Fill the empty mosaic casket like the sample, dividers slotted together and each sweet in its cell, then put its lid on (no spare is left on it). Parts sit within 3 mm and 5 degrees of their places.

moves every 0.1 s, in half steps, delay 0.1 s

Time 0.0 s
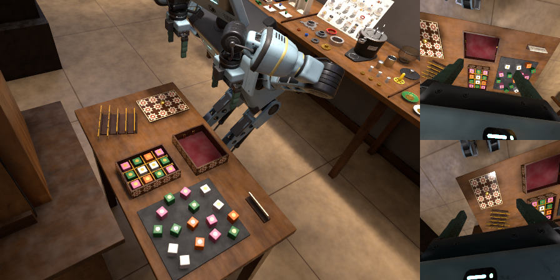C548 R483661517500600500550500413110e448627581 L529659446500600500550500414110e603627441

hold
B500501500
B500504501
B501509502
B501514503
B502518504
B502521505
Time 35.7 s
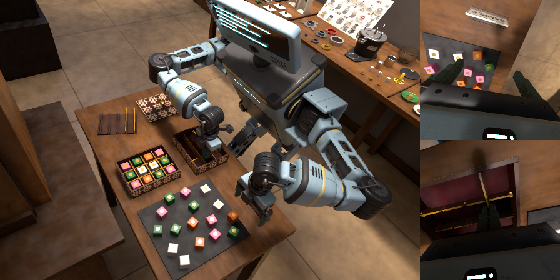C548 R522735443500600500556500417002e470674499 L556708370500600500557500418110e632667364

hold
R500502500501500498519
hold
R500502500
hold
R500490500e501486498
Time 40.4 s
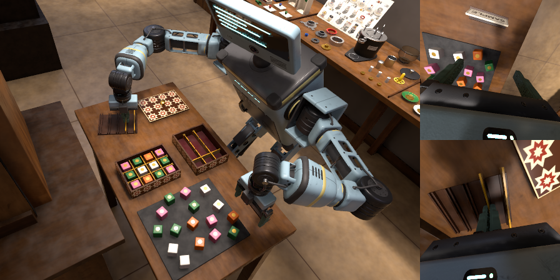C548 R434735483500600501598499518002e455675556 L556708370500600500557500418110e632667364

hold
hold
R500480500e500486500
R501456498e500474500
R510432495500502500500
R527422491500508500500
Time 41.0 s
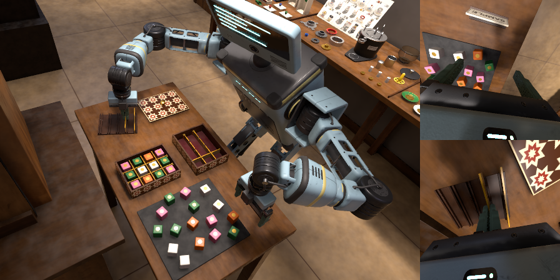C548 R434727483501600500599499517002e455671556 L556708370500600500557500418110e632667364

R556442479500522500500
R587476468498536499500
R600496462497542501500e498492477
R602502463497542501500e498488473
R602502463497542501500
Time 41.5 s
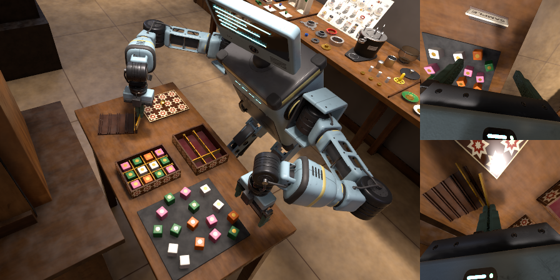C548 R459719474499600498598501482002e455667552 L556707370500600500557500418110e632668364

R600500462496542500500
R600504462496542500500
R600502462497542501500
R600502462497542501500e506488431
R602502463497542501500
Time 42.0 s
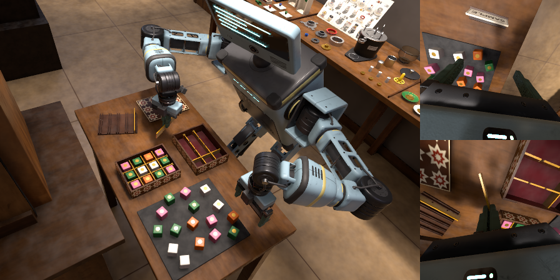C548 R484720464496600496586501449002e456666536 L556708370500600500557500418110e632667364

R602502463498542499500
R599500464496542500500
R593502467496540500500
R582502469497534501500
R559500478498524499500
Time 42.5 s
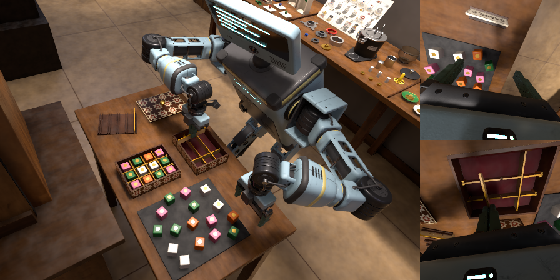C548 R512720454494600496560500420002e462664514 L556708370500600500557500418110e632667364

R536500488498516499500e515492469
R516500494
R504500498500502500500
hold
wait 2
R502516501
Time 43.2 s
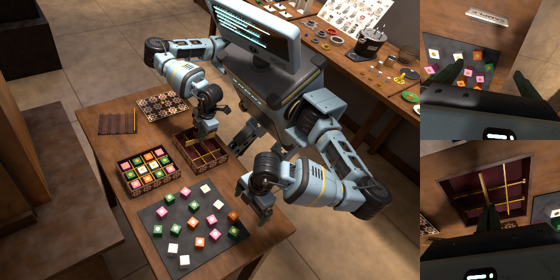C548 R515720453494600495556500417002e464663509 L556708370500600500557500418110e632668364

R502528501
R503524502
R505514503
R503514502501500498500
R502520501503500495500
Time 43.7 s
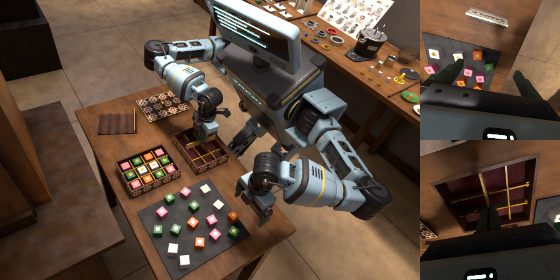C548 R515725453494600495556500417002e464666509 L556708370500600500557500418110e632668364

R500526500507500493500
R498526499508500491500
R498526499504500493500
R500524500
R500520500
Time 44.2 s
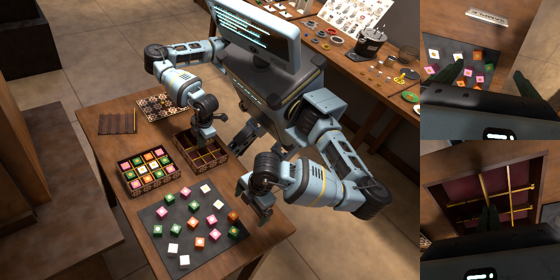C548 R515732453500600500556500417002e464672509 L556708370500600500557500418110e632668364

R500518500
R500514500
R500510500
hold
hold
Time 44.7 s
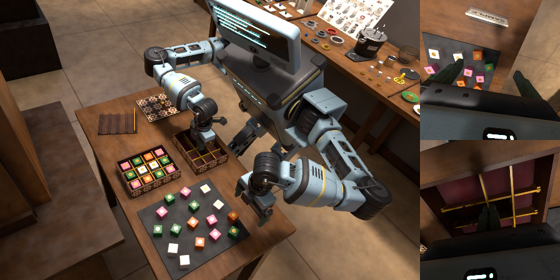C548 R515735453499600500556500417002e464674509 L556708370500600500557500418110e632668364

hold
R498502499501500498519
hold
hold
hold
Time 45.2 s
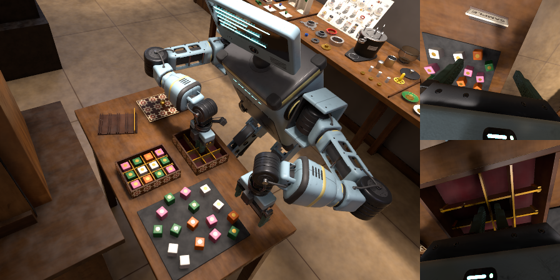C548 R515736453500600500556500417021e464674509 L556708370500600500557500418110e632668364

R502488501
R502468501
R487450506500494500500e493466515
R464440515500484500500e485462535
R441452526500472500500e479470555
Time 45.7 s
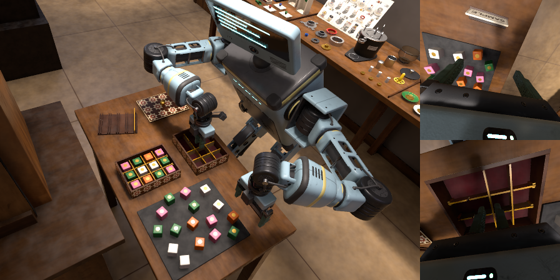C548 R512726454500600500560500420021e462668513 L556708370500600500557500418110e632668364

R420480536500462500500
R405498541500458500500
R401504543503456499500
R399502542502454501500
R402504542500454500500
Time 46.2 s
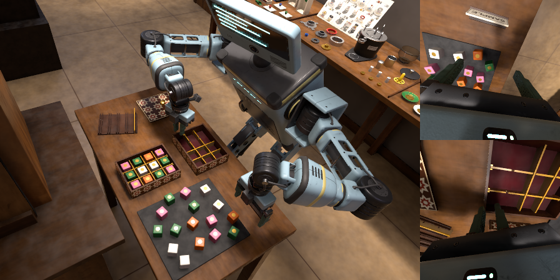C548 R484724467501600500589500453021e456668535 L556708370500600500557500418110e632667364

R402504542500454500500
R401502543500454500500e497502567
R401502543500456500500e501496562
R402502542501456503500
R403502540501456503500
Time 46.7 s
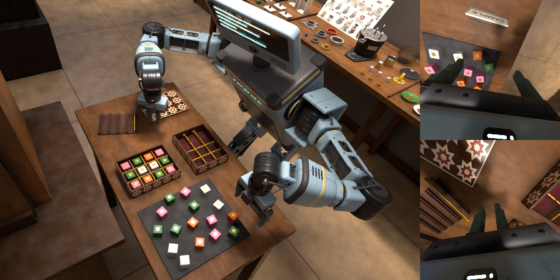C548 R460724477501600500599499490021e455669554 L556707370500600500557500418110e632667364

R409504539500456500500
R425502532500464500500
R450502523501476503500
R474500512501486503500
R491500504500494500500
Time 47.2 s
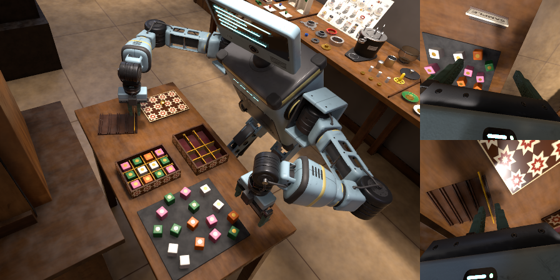C548 R442725485501600501598499518021e456671560 L556708370500600500557500418110e632667364

R497500501
hold
hold
hold
R501514498
R501528498
